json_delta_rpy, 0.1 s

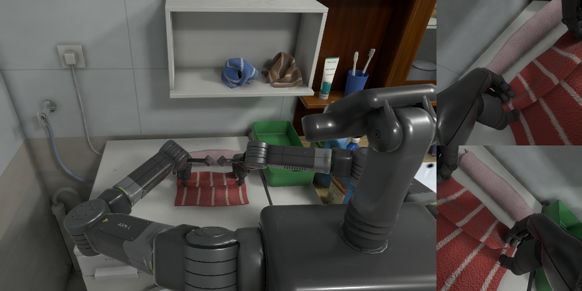R 567 102 25, 5 0 -100, 99 15 5, 22, tips 15 28 124, 21 66 125, 4 65 125, -13 66 122, -28 68 109. L 567 289 24, 4 0 -100, -99 13 -4, 22, tips 15 -28 124, 21 -65 125, 4 -66 125, -13 -66 122, -28 -68 109. Base. Camera -301 249 786, 81 -7 -58, -6 -100 3

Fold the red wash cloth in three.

{"right": {"position": {"x": -3.0, "y": -0.1, "z": -0.1}, "rotation": {"roll": 0.2, "pitch": 0.3, "yaw": 0.0}}, "left": {"position": {"x": -3.3, "y": 0.0, "z": -0.1}, "rotation": {"roll": -0.1, "pitch": 0.3, "yaw": 0.0}}}
